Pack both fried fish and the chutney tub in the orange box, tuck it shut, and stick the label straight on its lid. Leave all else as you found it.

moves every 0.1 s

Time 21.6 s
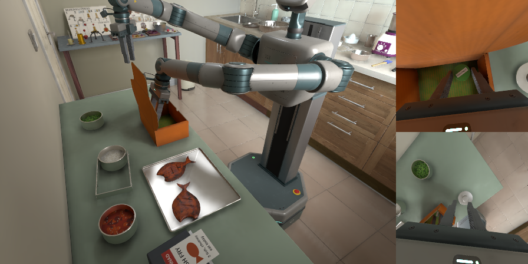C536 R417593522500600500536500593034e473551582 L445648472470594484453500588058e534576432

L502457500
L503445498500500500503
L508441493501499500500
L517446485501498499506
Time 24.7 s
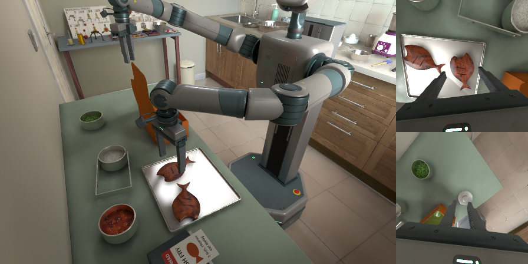C536 R417593522500600500536500593034e473551582 L477641395500600500433500575101e562576386

L500520501
L501528500
L501529500500500500497e497513502
L501523500e496511503
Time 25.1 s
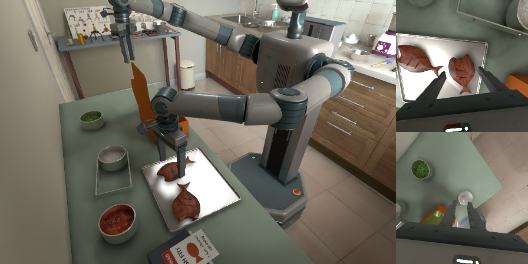C536 R417593522500600500536500593034e473551582 L476648395500600500433500575098e562579386

L501515500500500500497
hold
L502503500500500501497
hold
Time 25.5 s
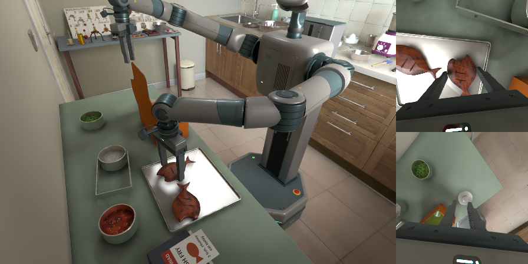C536 R417593522500600500536500593034e473551582 L476652395500600500433500575092e561581386

L502500500500500501497
L501499500
L501499500500500500497
hold
